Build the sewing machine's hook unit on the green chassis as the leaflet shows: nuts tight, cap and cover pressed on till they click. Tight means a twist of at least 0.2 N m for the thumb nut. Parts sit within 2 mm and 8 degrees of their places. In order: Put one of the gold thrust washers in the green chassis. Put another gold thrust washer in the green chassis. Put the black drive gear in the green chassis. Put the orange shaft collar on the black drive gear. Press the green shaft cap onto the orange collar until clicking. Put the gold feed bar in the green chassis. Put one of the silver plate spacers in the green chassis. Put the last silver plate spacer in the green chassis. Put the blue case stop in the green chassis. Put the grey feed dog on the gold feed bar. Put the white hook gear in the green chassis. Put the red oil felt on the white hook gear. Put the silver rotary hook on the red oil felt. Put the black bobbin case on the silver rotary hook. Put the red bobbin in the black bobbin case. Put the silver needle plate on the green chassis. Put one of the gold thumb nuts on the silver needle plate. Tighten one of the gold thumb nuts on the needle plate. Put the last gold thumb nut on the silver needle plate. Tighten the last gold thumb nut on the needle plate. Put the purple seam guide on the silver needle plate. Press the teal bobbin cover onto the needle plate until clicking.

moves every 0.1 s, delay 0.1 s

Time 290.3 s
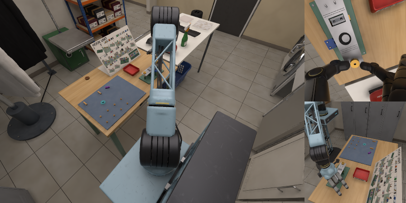C554 R509693504495599509444490582026t500474658i530625657m500523660r470623658e509565399

R501500500500456501500r500502498
R501499500500456501500
R500500500500464500500
R500501500500481500500
hold
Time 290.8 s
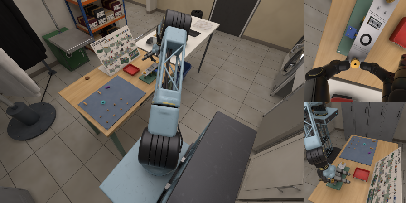C554 R509694504490599503403490523026t500474658i530625657m500523660r470623659e521570400

R500499500
hold
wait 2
R500499500t500503500m500497500r500502498
Rt500505500m500495500
Rt500505500m500495500
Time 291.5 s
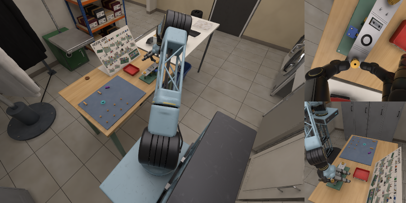C554 R509694504490599503403490522025t500475658i530625657m500522660r470623659e522571400

Rt500504500m500495500
Rt500501498m500496498
Rt500507495i500497503m500486492r500499500
Rt500514491i500493506m500477485r500496503
Rt500517490i500492507m500473482r500493505
